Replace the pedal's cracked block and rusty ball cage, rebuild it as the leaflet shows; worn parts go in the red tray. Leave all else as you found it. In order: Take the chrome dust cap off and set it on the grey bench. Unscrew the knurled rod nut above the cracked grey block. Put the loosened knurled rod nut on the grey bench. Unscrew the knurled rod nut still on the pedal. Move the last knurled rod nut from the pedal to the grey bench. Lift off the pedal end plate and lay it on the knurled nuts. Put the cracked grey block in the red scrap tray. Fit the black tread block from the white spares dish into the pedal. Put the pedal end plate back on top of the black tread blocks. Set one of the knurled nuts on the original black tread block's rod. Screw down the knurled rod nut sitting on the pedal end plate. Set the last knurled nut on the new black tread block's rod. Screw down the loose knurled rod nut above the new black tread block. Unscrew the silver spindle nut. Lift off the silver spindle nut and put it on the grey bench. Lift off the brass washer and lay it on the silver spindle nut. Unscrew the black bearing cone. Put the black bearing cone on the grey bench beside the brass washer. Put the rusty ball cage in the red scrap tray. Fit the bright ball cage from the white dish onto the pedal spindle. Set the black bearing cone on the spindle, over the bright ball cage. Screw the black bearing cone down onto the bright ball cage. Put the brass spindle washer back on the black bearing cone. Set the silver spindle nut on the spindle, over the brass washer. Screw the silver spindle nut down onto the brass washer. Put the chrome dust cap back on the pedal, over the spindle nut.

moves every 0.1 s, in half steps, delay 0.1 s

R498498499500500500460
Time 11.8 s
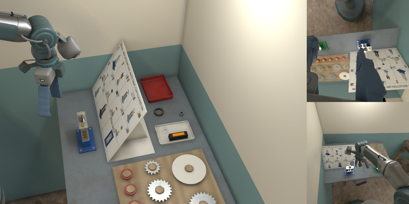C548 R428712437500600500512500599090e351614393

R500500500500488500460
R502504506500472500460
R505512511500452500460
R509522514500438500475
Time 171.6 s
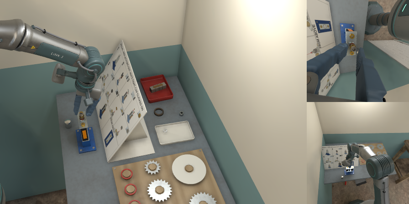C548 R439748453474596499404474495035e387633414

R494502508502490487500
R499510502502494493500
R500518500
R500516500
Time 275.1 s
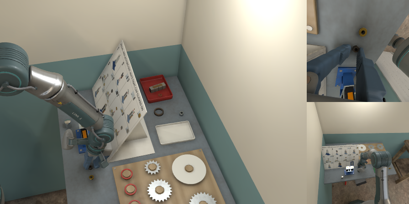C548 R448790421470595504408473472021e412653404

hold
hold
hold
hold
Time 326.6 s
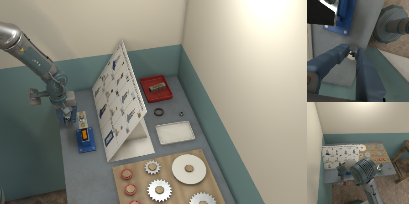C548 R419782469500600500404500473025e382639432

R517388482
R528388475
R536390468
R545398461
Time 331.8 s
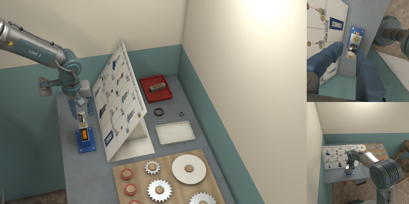C548 R438749451500600500404500473040e375625411

R460428487
R462440486
R467450489
R472462492
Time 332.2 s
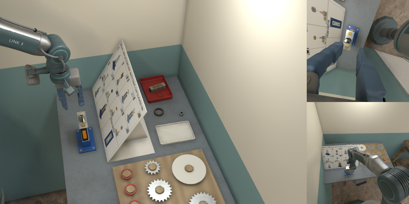C548 R430733449501600500404501472040e362618403

R479472494
R488484495
R495492497
hold
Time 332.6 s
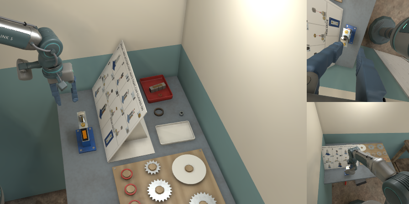C548 R427729448500600500404500473040e359617401

hold
hold
hold
hold
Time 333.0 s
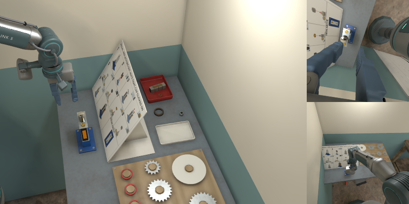C548 R427729448500600500404500473040e359617401

hold
hold
hold
hold
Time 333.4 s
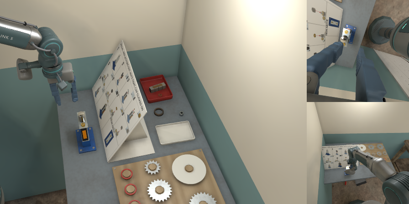C548 R427729448500600500404500473040e359617401

done
